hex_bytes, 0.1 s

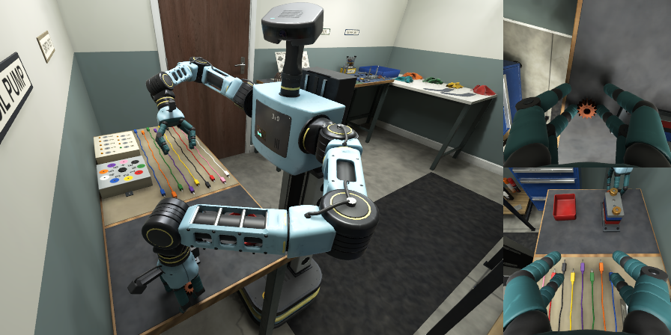R -223 372 682, 34 75 -56, -85 0 -52, 71, tips 19 -44 130, 19 43 131, -19 43 131, -19 -44 131. L -131 529 287, 0 100 0, -70 0 72, 44, tips 19 30 131, 19 -30 131, -19 -21 134, -19 21 134. Base. Camera 546, 3 54 84, 100 -5 0

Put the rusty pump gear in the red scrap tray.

8008008008008008005EB8008008008008008008008008008008008008008008008008008009B38008008008008008008008167F38007F07FE800800800
